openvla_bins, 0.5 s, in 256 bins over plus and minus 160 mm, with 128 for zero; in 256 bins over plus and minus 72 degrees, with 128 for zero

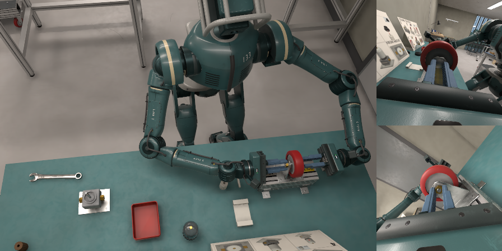R 347 144 1110, 99 -10 7, 8 96 28, 16. L 430 135 1114, -99 10 -10, -14 -87 48, 17. Base. Camera 1204, 2 -47 -88

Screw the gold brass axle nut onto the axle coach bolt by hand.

128 127 128 233 118 135 31 128 128 128 128 128 128 40 128 128 128
